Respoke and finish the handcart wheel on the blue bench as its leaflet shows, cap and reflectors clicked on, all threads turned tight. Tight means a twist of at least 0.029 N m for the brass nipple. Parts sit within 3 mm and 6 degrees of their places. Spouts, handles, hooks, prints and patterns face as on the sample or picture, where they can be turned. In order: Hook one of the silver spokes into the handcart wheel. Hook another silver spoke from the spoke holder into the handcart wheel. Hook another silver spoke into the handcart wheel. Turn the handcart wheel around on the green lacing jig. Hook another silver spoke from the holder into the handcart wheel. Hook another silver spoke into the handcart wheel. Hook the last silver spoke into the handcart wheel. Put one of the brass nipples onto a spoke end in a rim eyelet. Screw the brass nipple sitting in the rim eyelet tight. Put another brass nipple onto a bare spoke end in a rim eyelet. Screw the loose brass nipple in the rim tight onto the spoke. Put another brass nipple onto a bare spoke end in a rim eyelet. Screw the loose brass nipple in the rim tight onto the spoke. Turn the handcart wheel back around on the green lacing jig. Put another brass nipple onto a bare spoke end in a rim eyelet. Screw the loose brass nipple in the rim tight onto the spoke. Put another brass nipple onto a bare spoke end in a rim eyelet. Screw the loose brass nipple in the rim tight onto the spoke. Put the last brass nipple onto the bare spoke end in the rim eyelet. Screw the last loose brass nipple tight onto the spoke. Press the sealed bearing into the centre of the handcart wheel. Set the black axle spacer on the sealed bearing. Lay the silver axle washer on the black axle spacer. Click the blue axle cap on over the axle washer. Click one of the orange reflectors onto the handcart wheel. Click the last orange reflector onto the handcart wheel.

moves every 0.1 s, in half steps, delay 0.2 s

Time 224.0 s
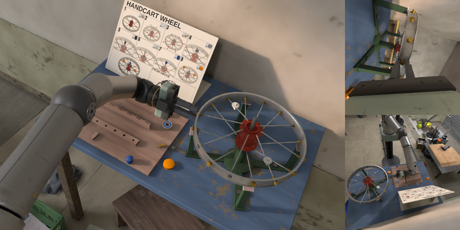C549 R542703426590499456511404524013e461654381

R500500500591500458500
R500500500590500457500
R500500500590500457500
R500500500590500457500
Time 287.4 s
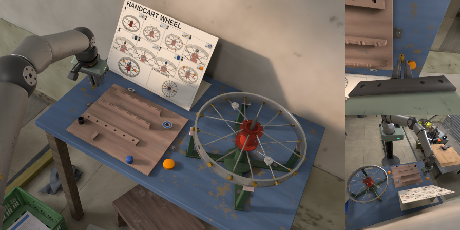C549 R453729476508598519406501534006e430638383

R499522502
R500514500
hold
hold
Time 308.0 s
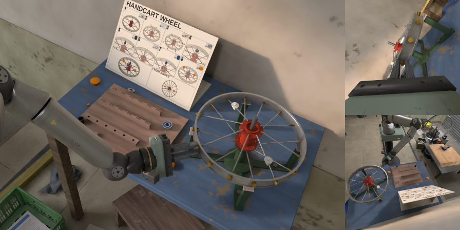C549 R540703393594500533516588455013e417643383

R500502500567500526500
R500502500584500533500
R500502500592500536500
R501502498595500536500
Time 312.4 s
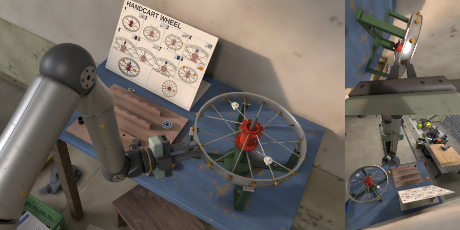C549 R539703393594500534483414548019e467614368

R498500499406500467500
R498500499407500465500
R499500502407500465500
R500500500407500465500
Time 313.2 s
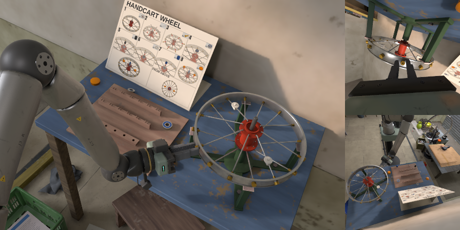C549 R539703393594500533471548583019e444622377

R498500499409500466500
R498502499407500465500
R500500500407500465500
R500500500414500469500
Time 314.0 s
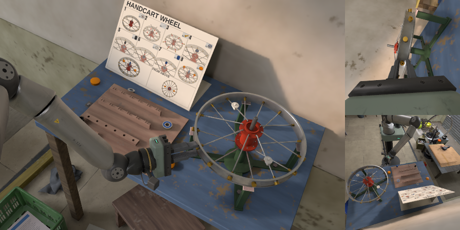C549 R539703393594500534511594467019e421638382

hold
hold
R500500500502502501491
hold
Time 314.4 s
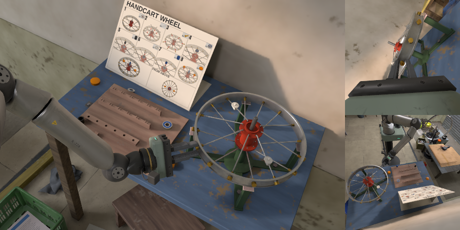C549 R540703393594500534517587454019e418642383

hold
hold
R500502500503500503500
R500502500521500509500
R500502500543500517500
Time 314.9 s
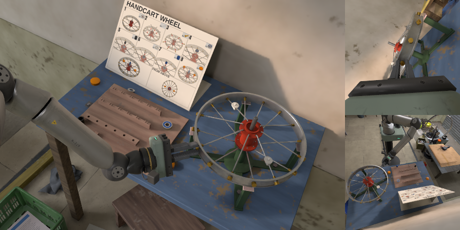C549 R540703393594500533516588455013e418642383

R500502500569500526500
R500502500589500534500
R500502500595500536500
R500502500596500537500
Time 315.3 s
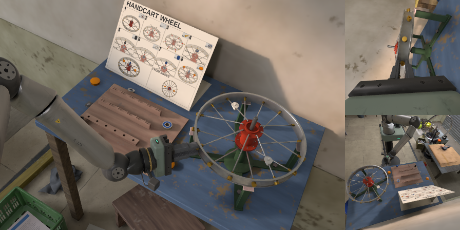C549 R540703393594499533506599485013e423637382

R502502501596500537500
R502500501596500537500
R502500501596500537500
R502500501596500537500
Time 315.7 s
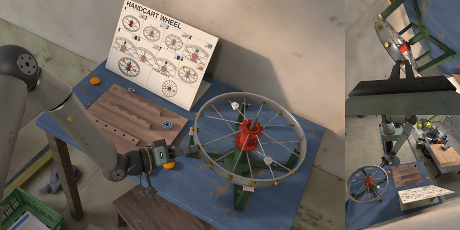C549 R540703393594500533481581556012e436627380

R503500500595500536500
R503500500596500535500
R503500500597500536500
R503500500596500537500
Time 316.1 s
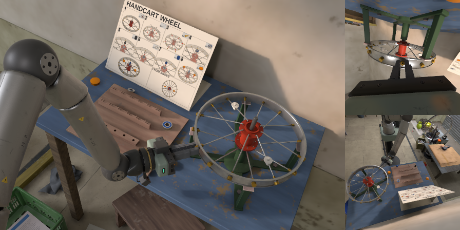C549 R539703393594500533467516593012e448620376

R503500500596502537500
R503500500597502536500
R503500500597500536500
R503500500596500535500
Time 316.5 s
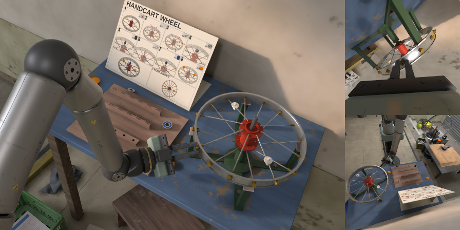C549 R539703394594500533473441576013e460616371

R504500498596502537500
R504502498595502536500
R504502498586500531500
R504502498571500527500
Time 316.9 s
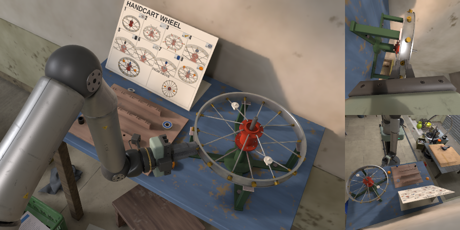C549 R539703394594500533495401514013e471614365

R504502498552500522500
R504502498534500515500
R504504498518502507500
hold
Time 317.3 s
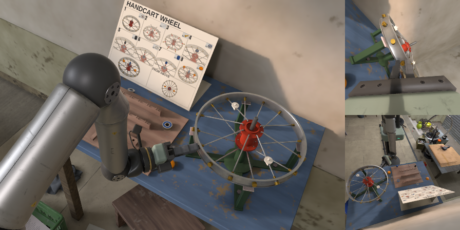C549 R539703394594500534514409460013e479613361

hold
R504504498512500507500
R504504498525500510500
R504504498530500511500
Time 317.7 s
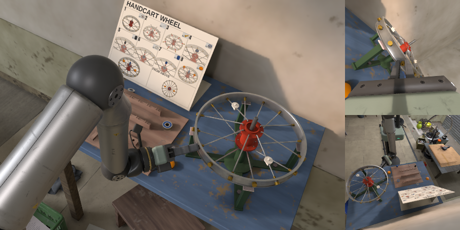C549 R539702394594499533516414452012e480614360

R504504498528500513500
R504506498516500508500
hold
R504506498
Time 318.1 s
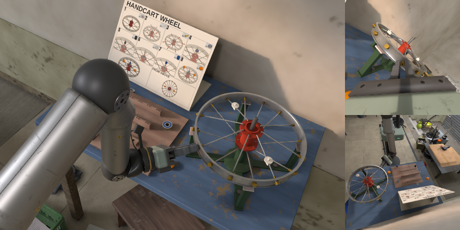C549 R539702394594499534522428435012e484614358

hold
R500500500500500500500
hold
hold
hold
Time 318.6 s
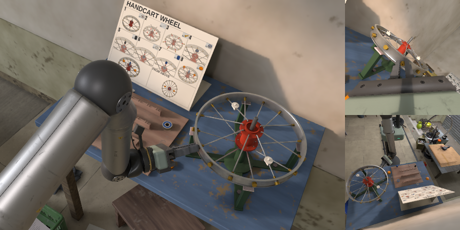C549 R539702394594499534523430433012e484614358

R502500501500500500507
hold
R500502500
hold
hold
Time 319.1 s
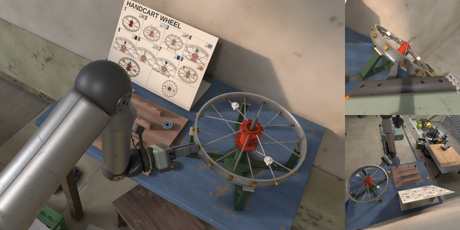C549 R539702394594499534523430433019e484614358

R495502496497500500500
R488506495493500502500
R477506499485496506500
R468506507474488507529
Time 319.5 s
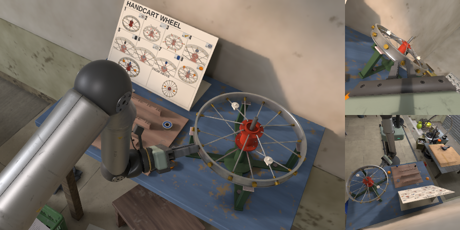C549 R539703393594500534523429434019e484614358

R461508520458480507500
R460514530442474507500
R467516540430466507500
R472518547424460505500
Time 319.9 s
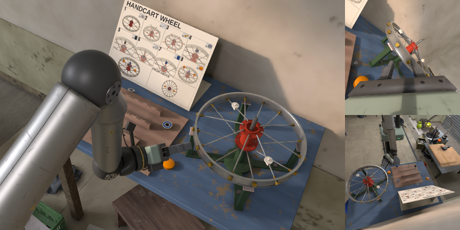C549 R531705396590514542534416457048e480608357

R475518552423454502500
R478518555422450501500
R480520556423446499500
R480522556426442496500
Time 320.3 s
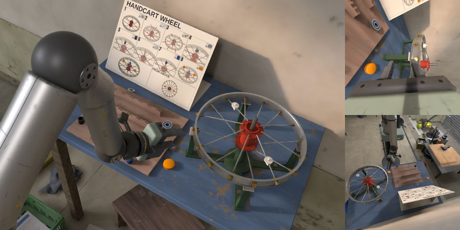C549 R526709407574545551540411521048e471597353

R483524556427438497500
R483524556430438500500
R484526554433436502500
R484526551437434505500
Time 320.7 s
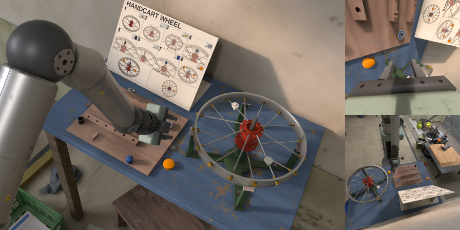C549 R522713420552572546514439578048e462594355

R489530545440436510500
R491534542445440514500e536562532
R494536536455450514500e544566528
R496532530466462513500e538566526
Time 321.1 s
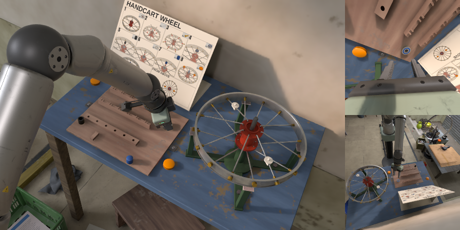C549 R519719431529592527472482594048e457603364

R495526522480474509500
R500522513488486505500
hold
hold
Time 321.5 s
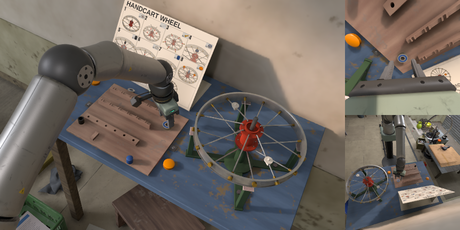C549 R519726437516598510449499586048e465617370

hold
hold
R502512501
R503522503
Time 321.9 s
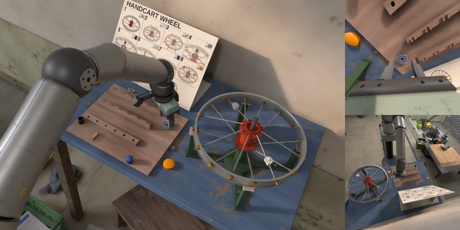C549 R519727438515598509448500585048e466619371

R506528502500498500500
R506526502
R503522503
R502514504
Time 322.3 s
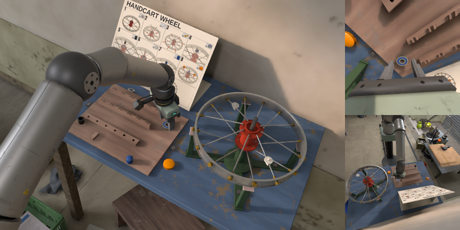C549 R520732438515598509447500585048e467622372

R502506501
R500502500
R500500500500500500460
R500500500500500500460
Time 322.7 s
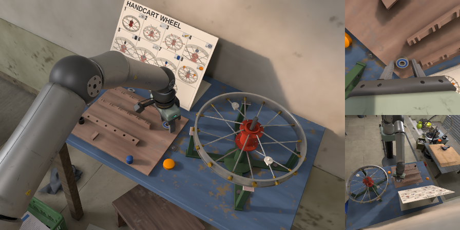C549 R520734438515598509447500585048e468625372

R500500500500500500460
R500500500500500500490
R500500500500500500490
R500500500500500500490
hold
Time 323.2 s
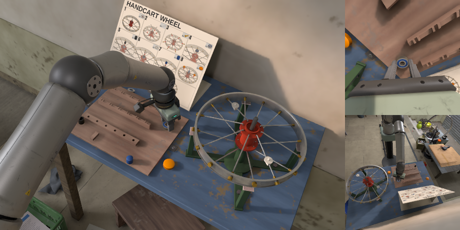C549 R520734438515598509447500585032e468625372

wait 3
R498494499
R498484499
R498466493
R497448485
R499424476
R505410468
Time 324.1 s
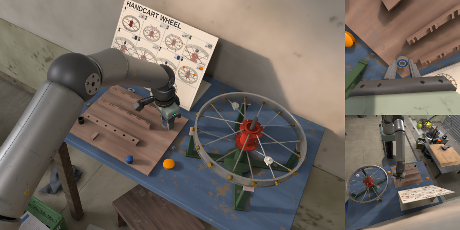C549 R520731438515598509447500585032e467622371

R519404464
R536404462
R550408461
R563414461
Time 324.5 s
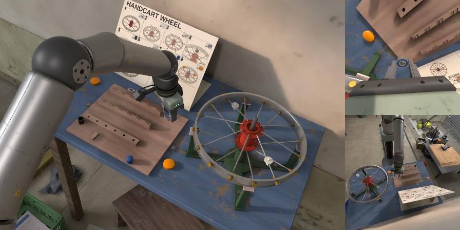C549 R521712431515598510447500585032e465607364

R573422464
R583430465
R589436467
R593442468
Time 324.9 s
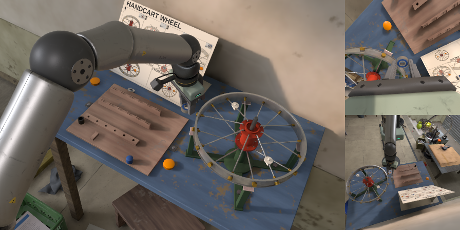C549 R535692422515598509447500585032e470599355

R598452469
R601460469
R599476470
R593490475
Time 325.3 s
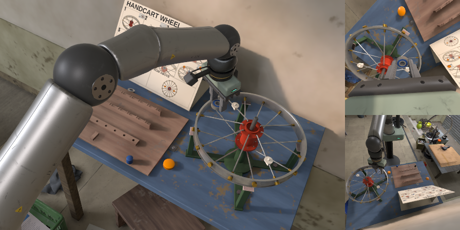C549 R555679415515598509447500585032e481602350

R575506481
R555514486
R532516493
R515514497
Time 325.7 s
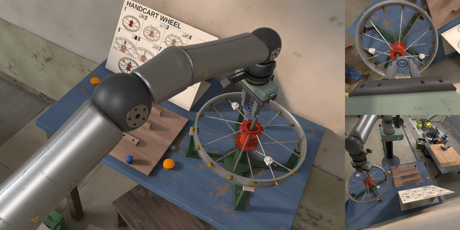C549 R575677409514599509447500585032e495614348

R504508501
hold
hold
hold
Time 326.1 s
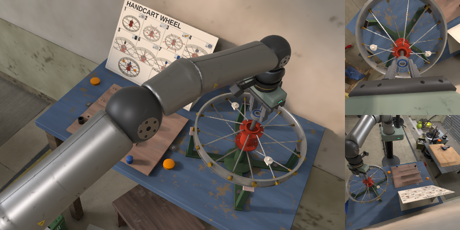C549 R580680408515598509447500585032e498620348

R500502500
R498506499
R498508499501502498500
R500510500
R500510500500500500500
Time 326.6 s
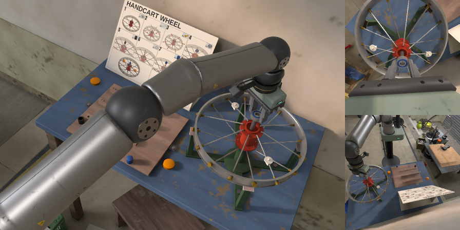C549 R580681407515598509447500585032e498619348

R500510500
R500510500
R500512500
R500512500
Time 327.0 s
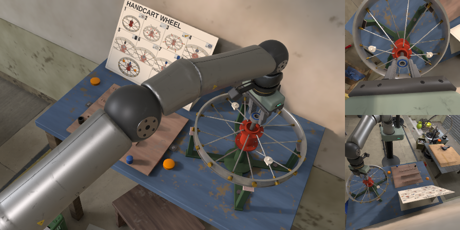C549 R580683407515598510448500585032e498619348

R500510500
R500510500
R500512500
R500512500
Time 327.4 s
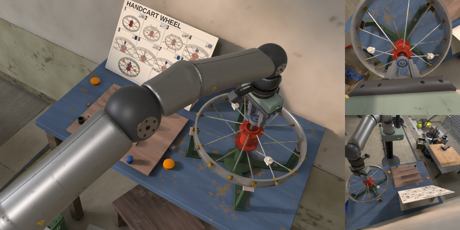C549 R580685407515598510448500585032e498619348

R500510500
R500510500
R500510500
R500512500
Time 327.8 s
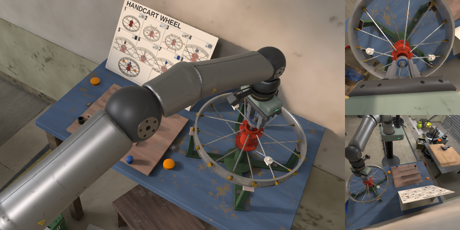C549 R580687407515598510448500585032e498620349

R500510500
R499508502
hold
hold
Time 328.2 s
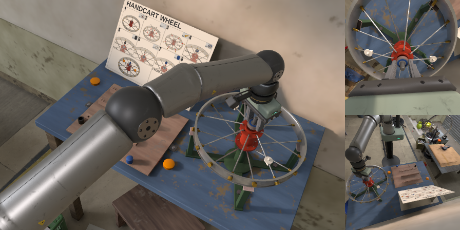C549 R580689407515598510448500585032e498620349

R500500500
hold
R500500500500500500510
R500500500500500500509
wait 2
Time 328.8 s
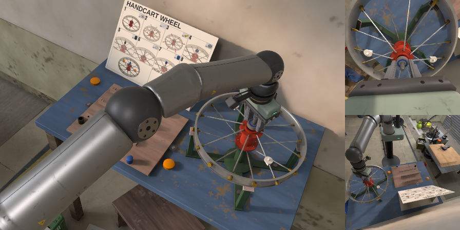C549 R580690407515598510448500585042e498620349

R502496501499500502500
R505488504497500503500
R507484504497500503497
R507486504499500504500
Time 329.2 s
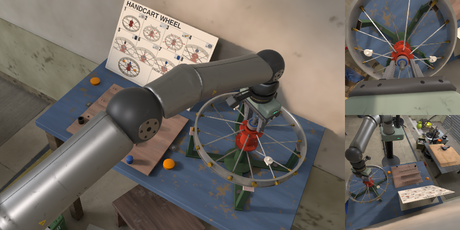C549 R580689408515599509448500585041e498621349

R505492504499500504500
R502498501
R500500500
hold
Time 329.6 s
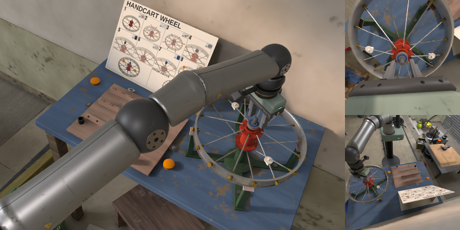C549 R581687408512599508448500585038e502628349

R500500500500500500479
hold
hold
hold
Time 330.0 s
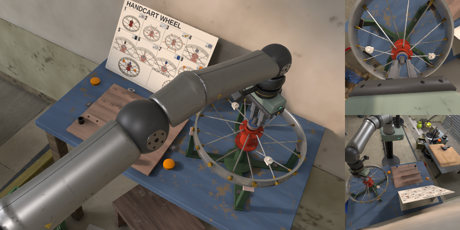C549 R581686408512599508448500585017e502629349

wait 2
R500506500
R500512500
R500516500
R500516500
R500522500
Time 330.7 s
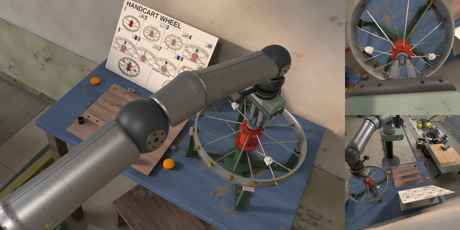C549 R581688408512599508448500585017e502628349

R500528500
R500536500
R500542500
R500548500
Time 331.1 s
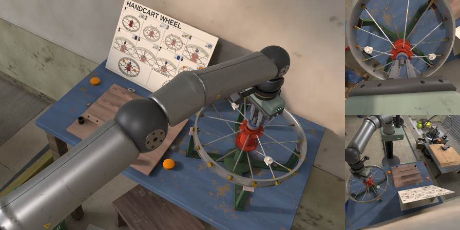C549 R581688408513599508448500585017e502628349

R498554499
R498558499
R498558499
R498556499
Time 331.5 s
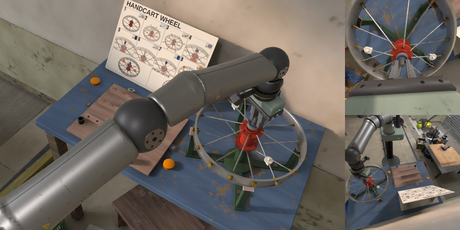C549 R581689408513599509448500585017e501628349

R498554499
R498552499
R500552500
hold
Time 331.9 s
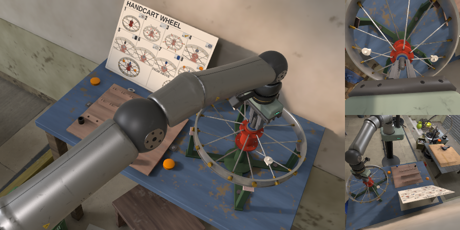C549 R581691408513599509448499585017e501628350

hold
hold
R500538500
R500526500
R498512499
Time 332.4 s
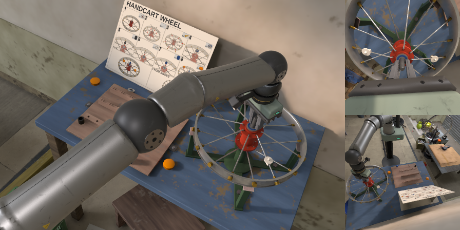C549 R581691408513599508448500585017e501628350

R498502499
R498498499
hold
hold
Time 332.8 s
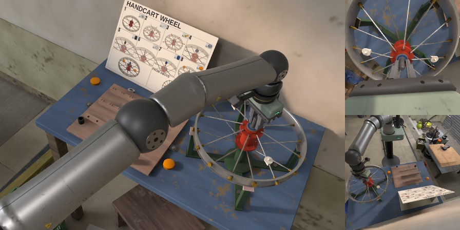C549 R581691408512599508448500585017e502629350

hold
R500494500500500500522
R500486500
hold
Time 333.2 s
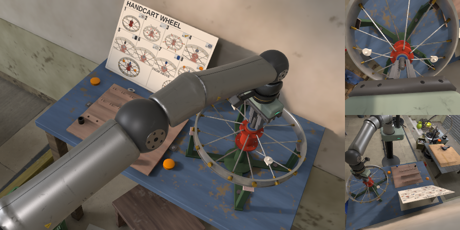C549 R581691408512599508448500585018e502628349

R500498500
hold
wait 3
R500496500
R500488500
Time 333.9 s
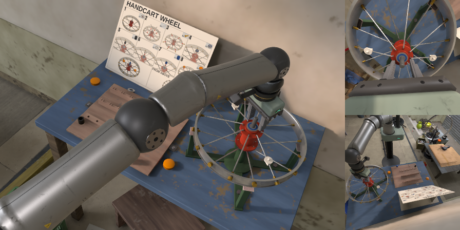C549 R581689408512599508448500585039e502628349

R500476500
R497466500
R487460503
R474456507500498500494
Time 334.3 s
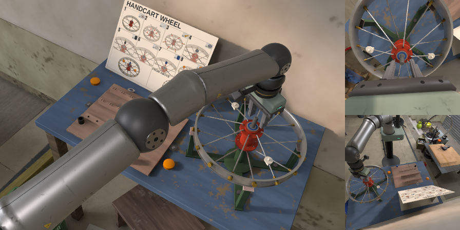C549 R581685408512599508448500585039e502628349

R454460509
R434472511500496500500
R416486514500494500500
R404502517500494500500
